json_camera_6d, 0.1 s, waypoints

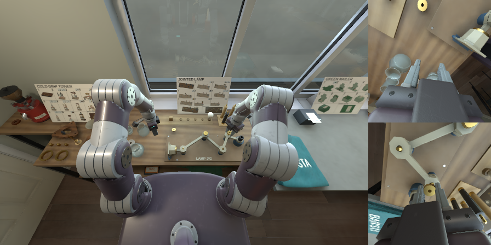R 302 65 812, 1 58 81, -56 -67 49, 28. L -190 51 793, 0 59 81, 36 75 -55, 44. Base. Head 0 54. Camera 824, 0 -58 -81
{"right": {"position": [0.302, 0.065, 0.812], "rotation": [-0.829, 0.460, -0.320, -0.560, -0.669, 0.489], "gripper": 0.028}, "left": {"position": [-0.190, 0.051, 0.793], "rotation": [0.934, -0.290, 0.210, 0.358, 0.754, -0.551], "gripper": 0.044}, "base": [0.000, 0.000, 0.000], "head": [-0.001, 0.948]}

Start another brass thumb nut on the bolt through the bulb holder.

{"right": {"position": [0.301, 0.070, 0.819], "rotation": [-0.777, 0.512, -0.366, -0.629, -0.631, 0.453], "gripper": 0.000}, "left": {"position": [-0.190, 0.051, 0.793], "rotation": [0.934, -0.290, 0.210, 0.358, 0.754, -0.551], "gripper": 0.044}, "base": [0.000, -0.001, 0.000], "head": [-0.006, 0.939]}
